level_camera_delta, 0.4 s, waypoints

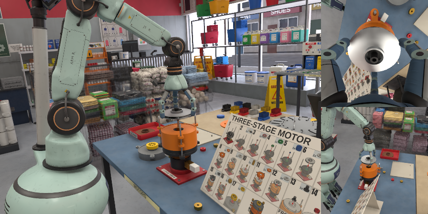R 46 264 985, -1 100 0, 85 1 52, 118, tips 0 -69 147, 58 34 147, -57 32 147. Base. Camera 1327, -2 24 97, 100 8 0

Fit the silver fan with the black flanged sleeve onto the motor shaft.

R502520499500500500486t500511502i485491501m515491501 B500500500
